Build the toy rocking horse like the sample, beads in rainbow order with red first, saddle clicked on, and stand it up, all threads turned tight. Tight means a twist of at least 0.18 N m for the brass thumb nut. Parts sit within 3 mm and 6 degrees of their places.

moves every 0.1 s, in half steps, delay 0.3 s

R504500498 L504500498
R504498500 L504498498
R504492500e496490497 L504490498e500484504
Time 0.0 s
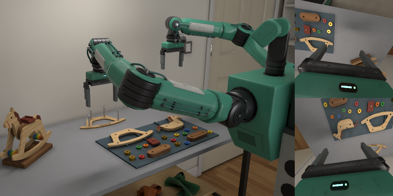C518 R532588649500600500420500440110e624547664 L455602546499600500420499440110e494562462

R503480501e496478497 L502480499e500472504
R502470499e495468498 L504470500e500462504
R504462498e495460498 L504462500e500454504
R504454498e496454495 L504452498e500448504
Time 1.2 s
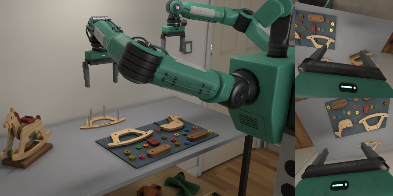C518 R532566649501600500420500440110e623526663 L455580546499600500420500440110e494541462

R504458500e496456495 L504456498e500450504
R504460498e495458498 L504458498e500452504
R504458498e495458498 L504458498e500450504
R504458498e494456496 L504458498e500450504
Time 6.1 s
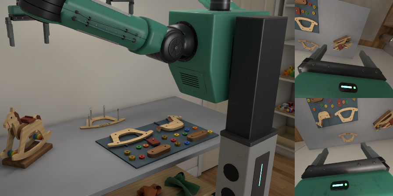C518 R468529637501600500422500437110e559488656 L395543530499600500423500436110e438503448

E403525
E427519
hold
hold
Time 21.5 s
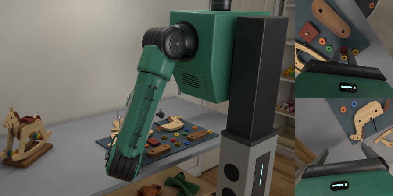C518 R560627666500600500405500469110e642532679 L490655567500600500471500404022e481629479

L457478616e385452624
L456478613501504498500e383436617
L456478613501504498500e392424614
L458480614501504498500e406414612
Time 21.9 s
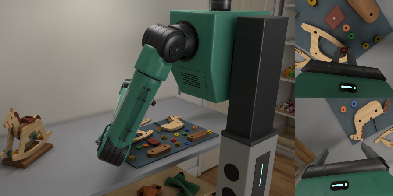C518 R560627666500600500405500469110e642532679 L482650592500600499468499405022e465626506

L458484614503504500500e441426606
L458492611503504500500e480450598
L464500603503504500500e505468589
L472506579
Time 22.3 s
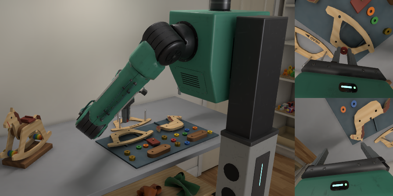C518 R560627666500600500405500469110e643532679 L473645616500600499465499406022e447610529

L480506553503502500500
L490506523
hold
hold
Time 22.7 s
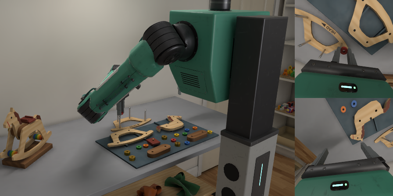C518 R560627666500600499405500469110e643532679 L466645634500600500463500407022e449605543

hold
hold
hold
hold
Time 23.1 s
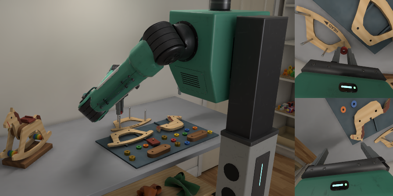C518 R560627666500600499405500469110e643532679 L466646635500600500463500407022e449605543

L500504497
L500506497499500502500
L500512497
L500516497500500503500
L500520497
L500520497
L500518497
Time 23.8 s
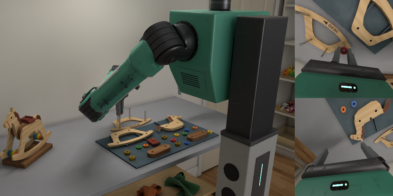C518 R560627666500600499405500469110e643532679 L466647635499600499463499407022e449606543

L498516499
L498514499
L500510497
hold
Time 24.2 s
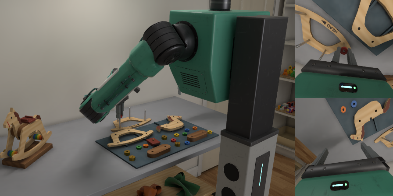C518 R560627666500600499405500469110e643532679 L466651635499600500463499407022e450606543

hold
hold
hold
hold
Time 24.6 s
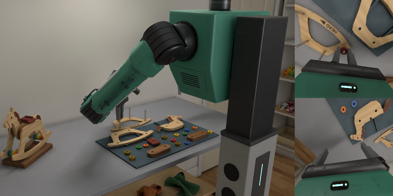C518 R560627666500600499405500469110e643532679 L466652635499600500463499407022e450607543

hold
L500500497
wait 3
L498510499
L498522499
L500536497
L500546497
L500548497
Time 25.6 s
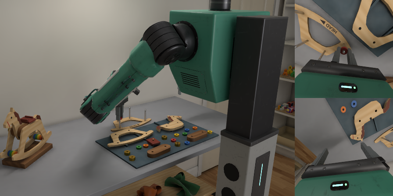C518 R560627666500600499405500469110e643532679 L466654635499600500463499407022e450607543

L500544497
L500532497
L500520497501500498512
hold
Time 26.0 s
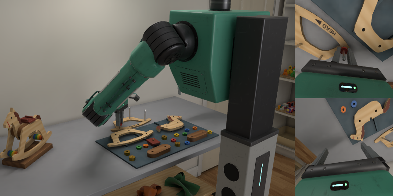C518 R560627666500600499405500469110e643532679 L466662634499600500463499407022e453609542

L500504497
hold
hold
hold
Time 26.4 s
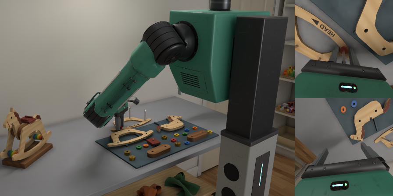C518 R560627666500600499405500469110e643532679 L466666634499600500463500407034e454610542

L506490495
L514478491e492492501
L535462484500502500500
L555454474
L578462461500508500500
L590476448500516500500
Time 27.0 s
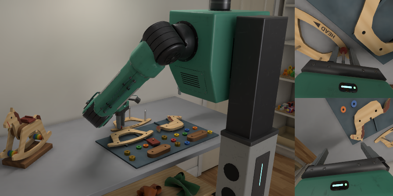C518 R560627666500600499405500469110e643532679 L469662633499600500462500407034e453610541

L600490438500522500500
L604500433498526499500e515520481
L605506432498528499500e517518485
L608506432498528499500e521518489
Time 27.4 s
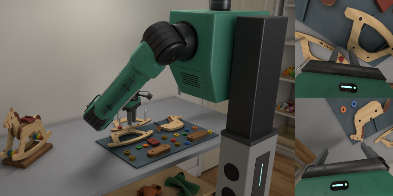C518 R560627666500600499405500469110e643532679 L487655624499600501453500412034e455614536

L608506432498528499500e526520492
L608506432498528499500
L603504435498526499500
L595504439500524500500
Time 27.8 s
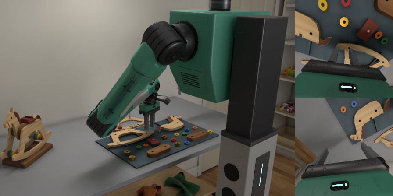C518 R560627666500600499405500469110e643532679 L509656610499600500437499423034e460618533

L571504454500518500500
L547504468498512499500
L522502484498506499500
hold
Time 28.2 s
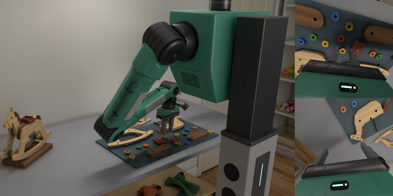C518 R560627666500600499405500469110e643532679 L529657598499600500424499434034e467623532

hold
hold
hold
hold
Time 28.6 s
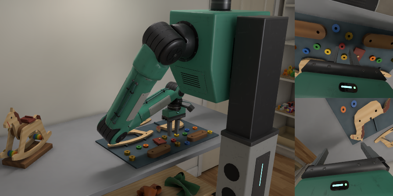C518 R560627666500600499405500469110e642532679 L532657597499600499423499437034e468623532

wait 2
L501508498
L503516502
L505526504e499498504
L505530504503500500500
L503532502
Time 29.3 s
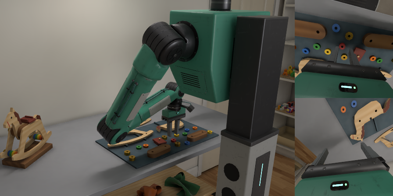C518 R560627666500600499405500469110e643532679 L532658597499600499423499436034e468624532

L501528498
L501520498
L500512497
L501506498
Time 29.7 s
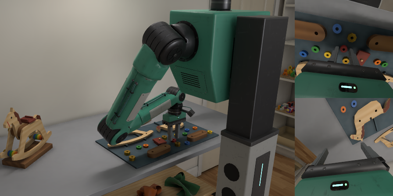C518 R560627666500600499405500469110e643532679 L533664598500600500423500437034e469624531

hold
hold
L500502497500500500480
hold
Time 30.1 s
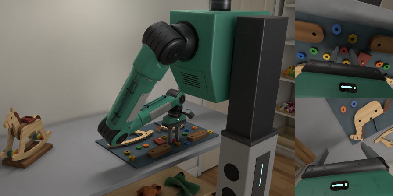C518 R560627666500600499405500469110e643532679 L533666598500600500423500437034e469624531

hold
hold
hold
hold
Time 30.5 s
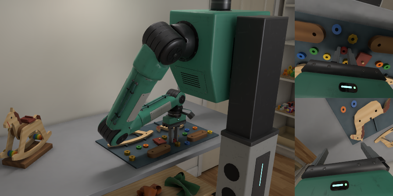C518 R560627666500600499405500469110e643532679 L533666598500600500423500437022e469624531

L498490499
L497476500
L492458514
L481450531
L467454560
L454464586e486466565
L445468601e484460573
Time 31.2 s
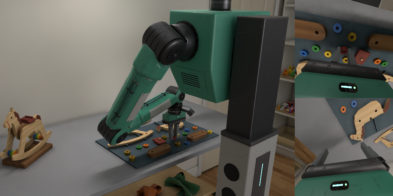C518 R560627666500600500405500469110e643532679 L532659600500600500423500436022e468623534

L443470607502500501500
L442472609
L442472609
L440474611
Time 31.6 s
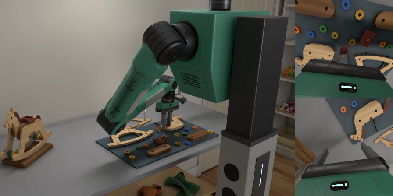C518 R560627666500600499405500469110e643532679 L522651618500600500423499437022e466616548

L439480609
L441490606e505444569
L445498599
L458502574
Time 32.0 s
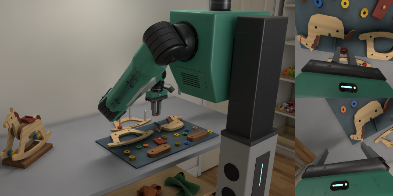C518 R560627666500600500405500469110e643532679 L510646641499600499423499437022e466606562

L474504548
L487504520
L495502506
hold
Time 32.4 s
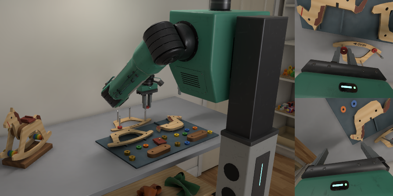C518 R560627666500600499405500469110e643532679 L500645660499600499423499437022e469598572

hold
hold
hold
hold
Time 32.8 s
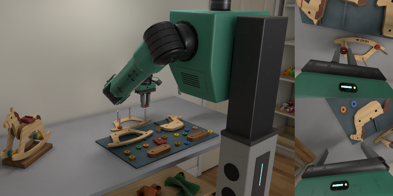C518 R560627666500600499405500469110e643532679 L499645662499600500423499437022e469598573

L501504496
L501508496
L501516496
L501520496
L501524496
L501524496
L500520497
